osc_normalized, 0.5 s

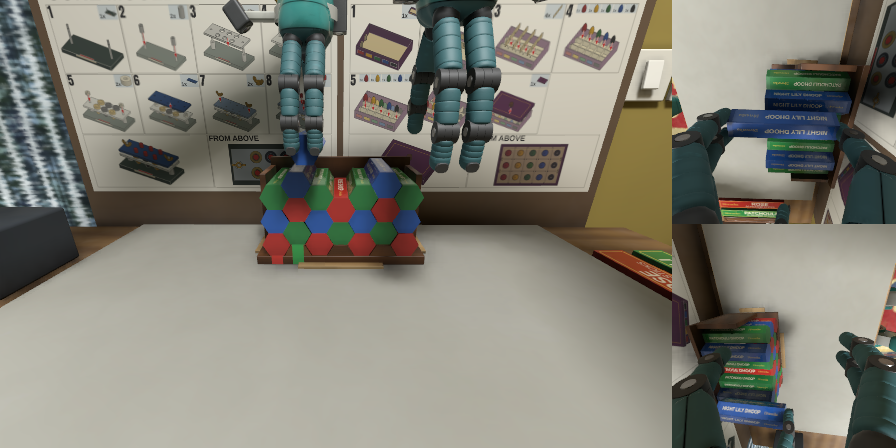R 493 -92 175, 14 0 -99, -99 0 -14, 119, tips 0 -69 146, 12 68 147, -12 67 147. L 558 31 169, -1 0 -100, 100 -2 -1, 110, tips 0 63 146, 12 -64 147, -12 -64 147. Base. Head 0 21. Camera 194 0 194, 94 0 -35, 0 -100 0

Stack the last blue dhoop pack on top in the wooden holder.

[-0.413, -0.192, -0.034, -0.008, 0.164, -0.013, -0.88, 0.000, 0.000, 0.000, 0.000, 0.000, 0.000, 0.000, 0.000, 0.000, 0.007, -0.199, -0.109, 0.000, 0.000, 0.000, -0.50, 0.000, 0.000, 0.000, 0.000, 0.000, 0.000, 0.000, 0.000, 0.000, 0.000, 0.000, 0.000, 0.000, 0.000]
